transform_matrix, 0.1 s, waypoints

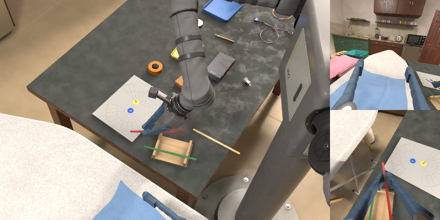R 484 8 72, 58 7 -81, 11 -99 0, 5. L 465 361 228, 95 -31 -7, -32 -95 -5, 124. Camera 381 651 1121, 4 -57 -82, -99 -11 3
right matrix: 0.806 0.113 0.581 0.484 0.089 -0.994 0.070 0.008 0.585 -0.005 -0.811 0.072; gripper: 0.005
left matrix: 0.050 -0.317 0.947 0.465 -0.070 -0.947 -0.314 0.361 0.996 -0.051 -0.070 0.228; gripper: 0.124

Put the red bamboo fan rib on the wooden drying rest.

right matrix: 0.812 -0.095 0.576 0.451 -0.078 -0.995 -0.055 0.013 0.579 -0.001 -0.816 0.064; gripper: 0.000
left matrix: 0.050 -0.318 0.947 0.464 -0.070 -0.947 -0.314 0.361 0.996 -0.051 -0.070 0.228
